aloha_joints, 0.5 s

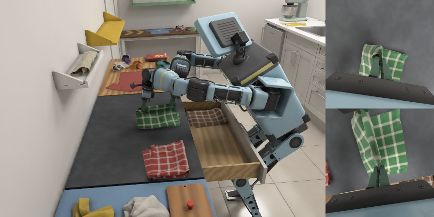R joints 132 13 -89 98 83 -92 85, 521 0 904, 28 -2 -96, 0 -100 2, 5. L joints 134 0 -97 51 -90 82 -129, 681 7 903, 26 1 -97, 0 -100 -1, 7. Torso joints 303. Base. Camera 626 1355 1600, -4 -88 -46, -100 6 -4
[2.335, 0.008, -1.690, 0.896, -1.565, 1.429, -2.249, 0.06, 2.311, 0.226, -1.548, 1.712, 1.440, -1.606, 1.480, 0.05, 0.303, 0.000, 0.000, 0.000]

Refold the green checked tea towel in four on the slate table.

[2.335, 0.009, -1.689, 0.896, -1.565, 1.428, -2.250, 0.07, 2.311, 0.226, -1.548, 1.711, 1.441, -1.607, 1.481, 0.00, 0.303, 0.000, -0.021, -0.001]
